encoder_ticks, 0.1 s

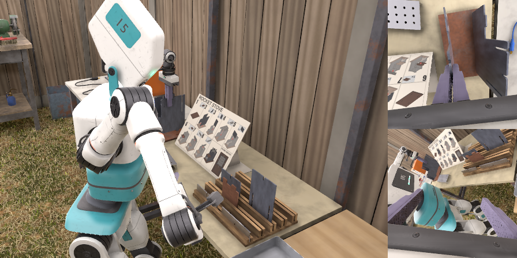R joints 148 25 134 88 37 113 90, 329 -358 348, -9 90 -42, 45 -34 -83, 128. L joints 74 132 -77 97 -80 89 7, 105 672 195, 0 0 -100, -66 75 0, 4. Torso joints 363. Base. Camera 434 -1161 951, -9 89 -44, 99 11 2
3727,2334,3576,3046,2473,3335,3066,128,2887,3548,1171,3149,1143,3064,2131,4,363,0,0,2048

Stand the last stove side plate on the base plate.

3726,2336,3576,3044,2472,3335,3065,128,2885,3545,1177,3149,1144,3067,2135,0,364,0,0,2048
